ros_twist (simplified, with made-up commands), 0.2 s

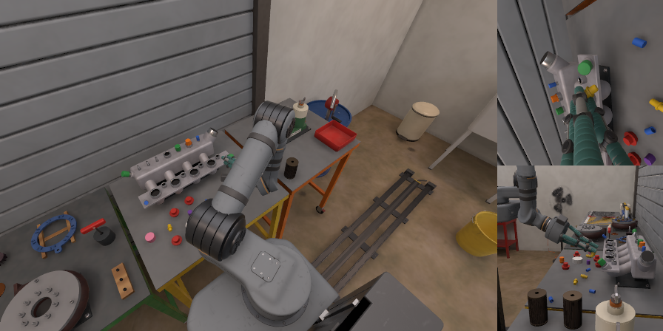R 574 -198 1002, 90 -3 -44, -38 -55 -74, 15. Base. Camera 1 121 1717, 52 -40 -76, -61 -79 0

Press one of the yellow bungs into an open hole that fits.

twist: {linear: {x: 0.111, y: -0.003, z: 0.047}, angular: {x: 0.72, y: -0.65, z: -0.21}}
gripper: {position: 0.000}
cmd_vel: {linear: {x: 0.000, y: 0.000}, angular: {z: 0.00}}
